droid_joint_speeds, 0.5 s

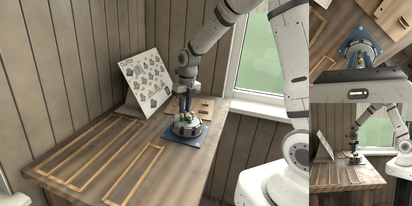R joints 78 22 115 0 43 6, 153 -458 103, 0 -1 -100, -100 -10 0, 20. Torso joints 504. Base. Camera 540 220 507, -31 -84 -44, -94 34 1

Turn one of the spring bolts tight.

[0.00, 0.01, 0.00, 0.00, -0.02, 0.00, 0.87, 0.000, 0.000, 0.000, 0.000]
